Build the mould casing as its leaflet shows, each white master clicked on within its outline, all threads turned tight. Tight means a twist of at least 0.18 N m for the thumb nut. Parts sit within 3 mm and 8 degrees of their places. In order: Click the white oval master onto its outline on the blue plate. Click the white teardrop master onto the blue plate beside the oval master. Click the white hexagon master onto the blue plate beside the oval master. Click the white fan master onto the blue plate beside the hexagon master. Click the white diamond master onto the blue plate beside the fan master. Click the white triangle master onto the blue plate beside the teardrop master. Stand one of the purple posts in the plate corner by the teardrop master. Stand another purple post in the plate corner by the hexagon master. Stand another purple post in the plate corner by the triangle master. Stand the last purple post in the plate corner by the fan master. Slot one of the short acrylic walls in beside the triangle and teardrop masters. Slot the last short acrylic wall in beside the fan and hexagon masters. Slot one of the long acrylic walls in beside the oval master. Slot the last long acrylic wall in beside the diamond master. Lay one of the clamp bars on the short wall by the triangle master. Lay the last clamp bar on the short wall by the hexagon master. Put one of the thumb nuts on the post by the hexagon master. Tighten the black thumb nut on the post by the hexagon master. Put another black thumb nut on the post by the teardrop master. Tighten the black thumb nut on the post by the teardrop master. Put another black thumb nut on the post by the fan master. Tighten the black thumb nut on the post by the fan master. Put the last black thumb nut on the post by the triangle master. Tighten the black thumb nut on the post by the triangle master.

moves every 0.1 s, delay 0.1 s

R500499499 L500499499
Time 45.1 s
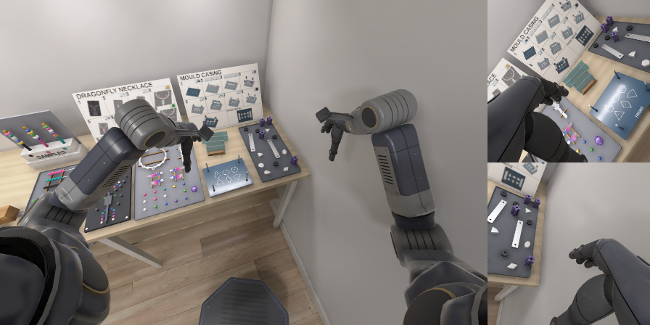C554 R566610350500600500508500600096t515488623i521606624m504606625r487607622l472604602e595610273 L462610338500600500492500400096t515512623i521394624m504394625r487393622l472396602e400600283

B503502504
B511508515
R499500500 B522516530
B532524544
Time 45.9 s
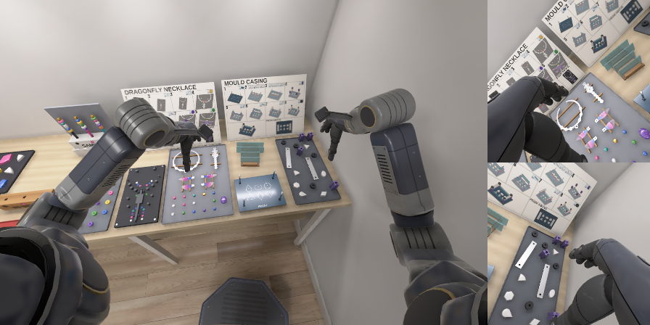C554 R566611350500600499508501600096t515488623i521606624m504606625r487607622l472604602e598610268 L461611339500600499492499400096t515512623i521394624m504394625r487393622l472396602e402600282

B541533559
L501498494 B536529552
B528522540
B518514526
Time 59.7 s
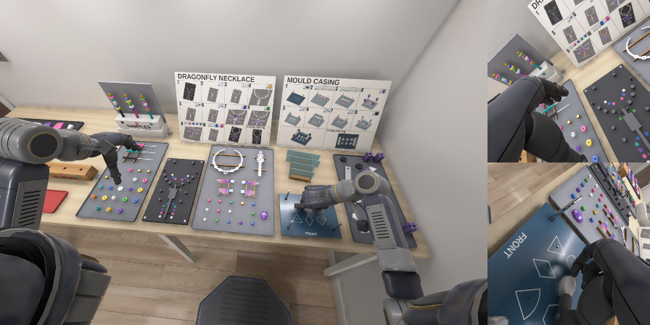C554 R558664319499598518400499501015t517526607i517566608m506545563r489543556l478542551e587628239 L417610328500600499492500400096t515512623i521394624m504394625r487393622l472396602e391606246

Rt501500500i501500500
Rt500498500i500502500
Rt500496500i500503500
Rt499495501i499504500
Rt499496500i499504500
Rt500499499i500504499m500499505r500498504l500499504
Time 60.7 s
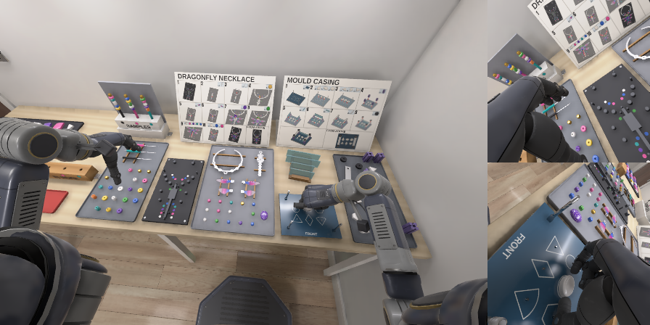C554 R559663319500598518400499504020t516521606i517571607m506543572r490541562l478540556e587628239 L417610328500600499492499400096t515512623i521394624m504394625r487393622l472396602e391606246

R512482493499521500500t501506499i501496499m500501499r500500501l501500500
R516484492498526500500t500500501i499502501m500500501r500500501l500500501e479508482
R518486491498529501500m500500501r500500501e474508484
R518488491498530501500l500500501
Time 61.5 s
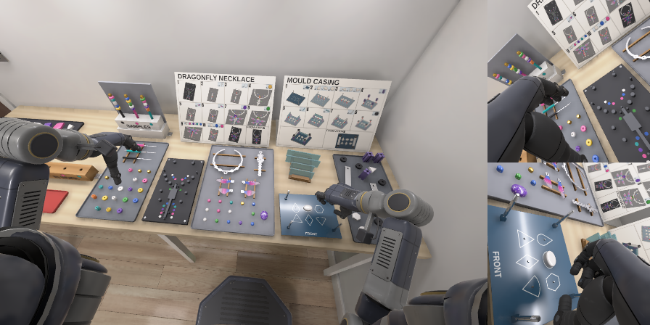C554 R573651313508599509433498574018t517524606i517570607m506544574r490540566l479539560e562635230 L417610328500600499492499400096t515512623i521394624m504394625r487393622l472396602e391607246

R518500491498529502500
R518503491499529502500
R518505491499529501500e468496501
R519507492499529501500e472495500
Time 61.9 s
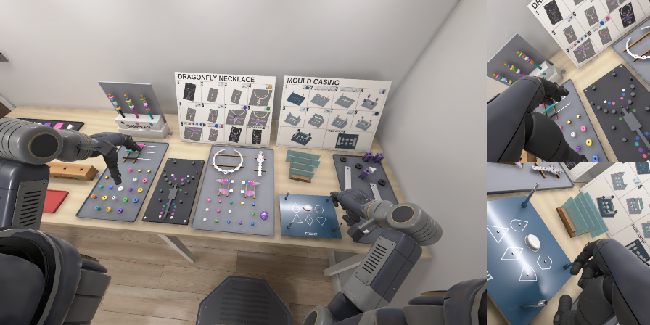C554 R581651309507600504472499596018t517524606i517570607m506544574r490540566l479539560e544634233 L417610328500600499492499400096t515512623i521394624m504394625r487393622l472396602e391607246

R519508492500529502500
R519508491500529502500
R518508491500529502500
R519508491500529502500e484495499
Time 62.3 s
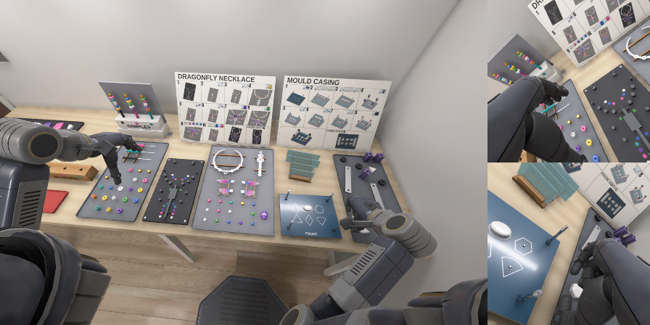C554 R588654306505600500511499599018t517524606i517570607m506544574r490540566l479539560e532632233 L417610328500600499492499400096t515512623i521394624m504394625r487393622l472396602e391607246

R520508491500530502500e488496499
R519508491501530501500e489495502
R519508491501529501500e493498499
R517508492501527501500e498499500
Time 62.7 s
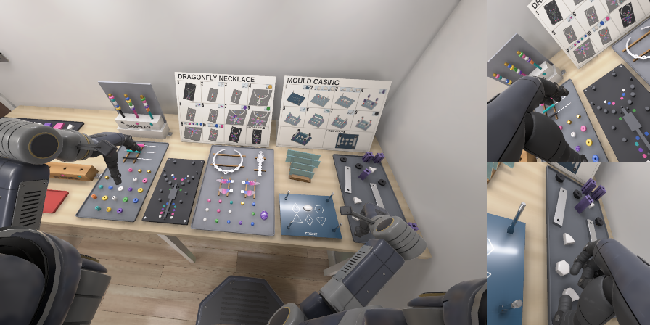C554 R596658303502600499554500584018t517524606i517570607m506544574r490540566l479539560e526630234 L417610328500600499492499400096t515512623i521394624m504394625r487393622l472396602e391607246

R515507493501524501500e500500501
R511504494501517501500e502501500
hold
R501501499500502500500
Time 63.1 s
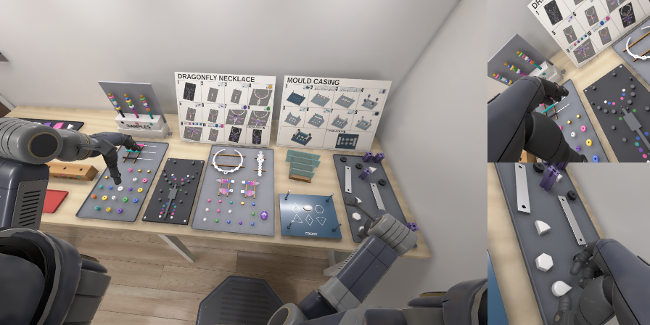C554 R602660300500600500580500560018t517524606i517570607m506544574r490540566l479539560e526630234 L417610328500600499492499400096t515512623i521394624m504394625r487393622l472396602e391606246

hold
hold
R501507500
R501514501500501500500
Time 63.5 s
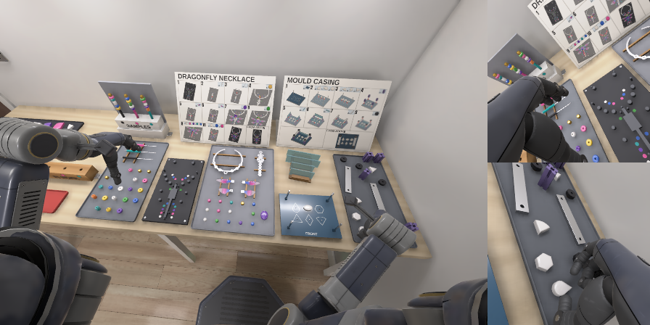C554 R602661300500600500581500559018t517524606i517570607m506544574r490540566l479539560e526630234 L417610328500600499492499400096t515512623i521394624m504394625r487393622l472396602e391606246

R501515500
R501511499500501500500
R500506499
hold
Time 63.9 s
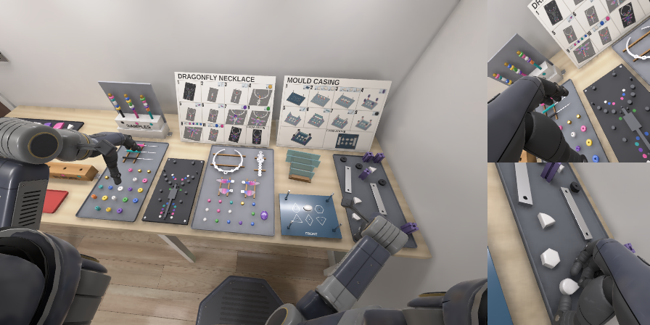C554 R602667300500600500581500558018t517524606i517570607m506544574r490540566l479539560e525629233 L417610328500600499492499400096t515512623i521394624m504394625r487393622l472396602e391606246

R501500499
Rt501504500i500496500
Rt501505500
Ri501495500
Ri500495500
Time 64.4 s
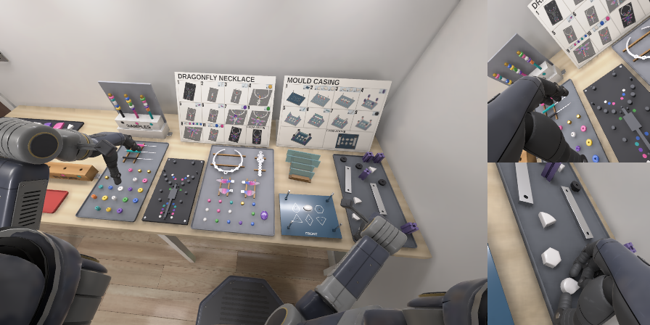C554 R602667300500600500581500558013t517528606i517567607m506544574r490540566l479539560e524629233 L417610328500600499492499400096t515512623i521394624m504394625r487393622l472396602e391606246

hold
Rt500501500i500495500
Rt500502500i500500501
Rt500499499i500499499
Rt500503498i501496498m500500498r500500498l500500499
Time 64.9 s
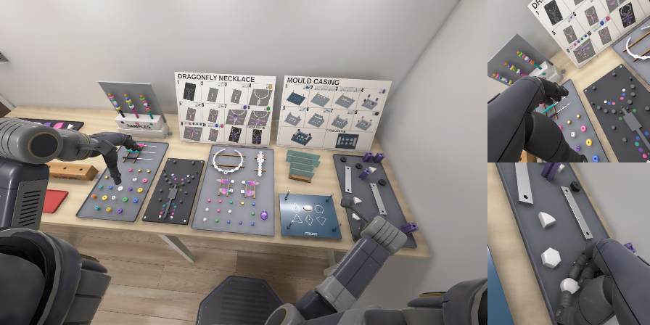C554 R602667300500600500581500558009t517529607i518562608m506543574r490540566l479539560e525629233 L417610328500600499492499400096t515512623i521394624m504394625r487393622l472396602e391606246

Rt500506497i501492496m500500497r500500497l501500497
Rt501507498m500500497
Rt500505498i501493497m500500497r500500497l501501497
Rt500502499i501496498m500500497r500500497l501501497
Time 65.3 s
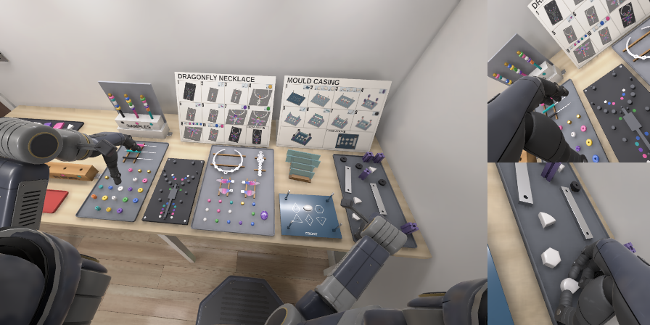C554 R602667300500600500581500558008t518530606i518562608m506544571r490540564l479539557e525629233 L417610328500600499492500400096t515512623i521394624m504394625r487393622l472396602e391606246

Rt500501499m500500497
Rm500500497r500500497l500500498
R501498499m500500497l500500498
R501487499m500500497r500501498
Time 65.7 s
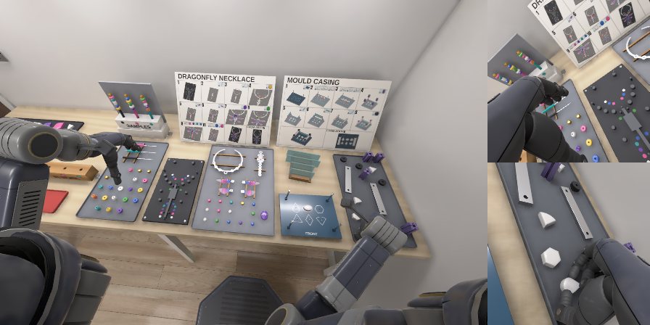C554 R602667300500600500581500558008t518530606i518563608m506544568r490540560l479540554e525629233 L417610328500600499492499400096t515512623i521394624m504394625r487393622l472396602e391606246

R501475499
R500467499m500501499r500501499l500501499
R501463499
R501462499r499501499
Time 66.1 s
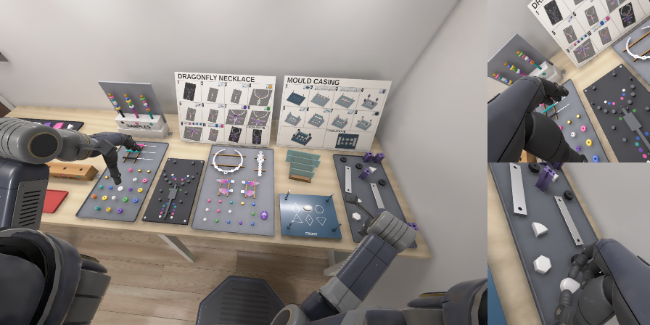C554 R602657300500600500581500558008t518530606i518563608m506544565r490541558l479540553e528631233 L417610328500600499492499400096t515512623i521394624m504394625r487393622l472396602e391606246

R501463499t500502499i501495498m500500499r499501499l500501499
R500466499t500503498i501494497r500501498
R500471499t500504498m500500498
R500483499t499505497i501493496r500501499
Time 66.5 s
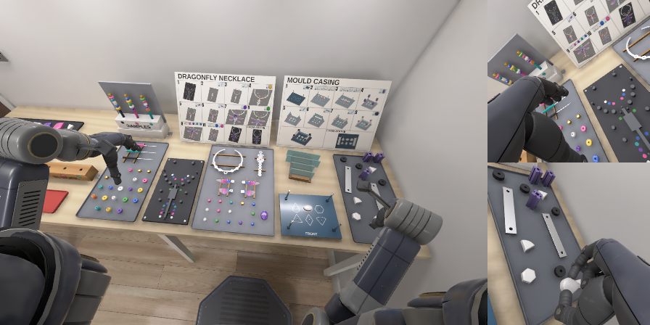C554 R602641300501600500582499558009t518530606i518563608m506544564r490542557l478542552e546635232 L417610328500600499492499400096t515512623i521394624m504394625r487393622l472396602e391606246

Rt499504498m500501499
Rt499501499i501496498
Rt499500499m500500501
hold
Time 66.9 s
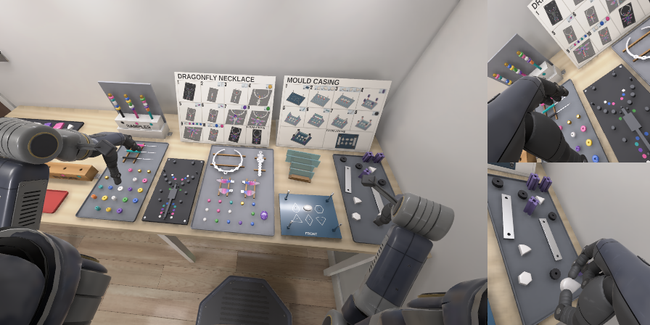C554 R602637300500600500581500558009t518530606i518563608m506545563r490543556l478542551e554635231 L417610328500600499492499400096t515512623i521394624m504394625r487393622l472396602e391606246

Ri500496498r500500501
R502500498t499503499i500495498m500500501
hold
R502500499
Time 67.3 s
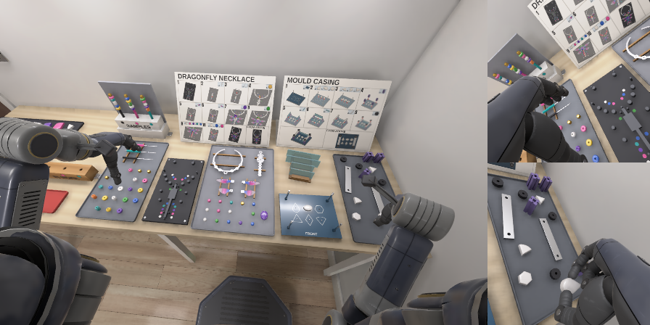C554 R602637300500600500581500558009t518530606i518562608m506545564r490543557l478542551e554635231 L417610328500600499492499400096t515512623i521394624m504394625r487393622l472396602e391606246

hold
hold
R500500499
R500496499
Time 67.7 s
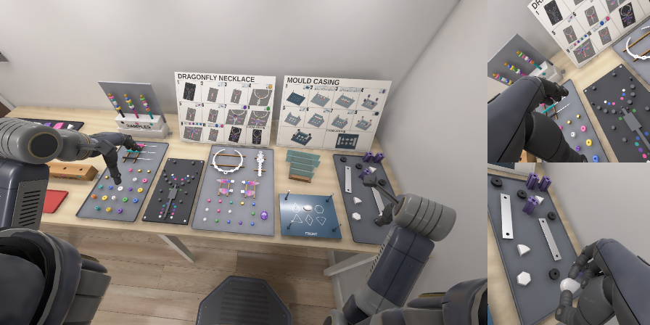C554 R603637300500600500581500558009t517530607i518562608m506545564r490543557l478542551e554635231 L417610328500600499492499400096t515512623i521394624m504394625r487393622l472396602e391606246

R500488499
R500482499
R501480499
R501484499
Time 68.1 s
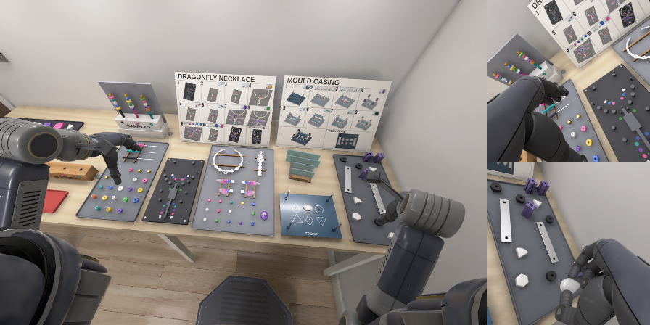C554 R603631300500600500581500558009t517530607i518562608m506545564r490543557l478542551e562635232 L417610328500600499492499400096t515512623i521394624m504394625r487393622l472396602e391606246

R501492499
R500498499
hold
hold
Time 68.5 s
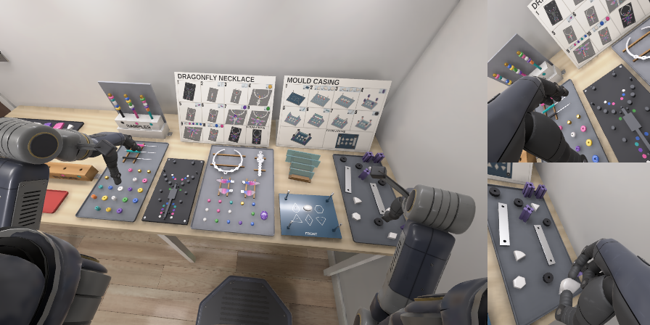C554 R603628300500600500582500558009t517530607i518562608m506545564r490543557l478542551e570634233 L417610328500600499492499400096t515512623i521394624m504394625r487393622l472396602e391606246

hold
hold
R500499500500498500500
R497497505500495500500
R493495511500491500500
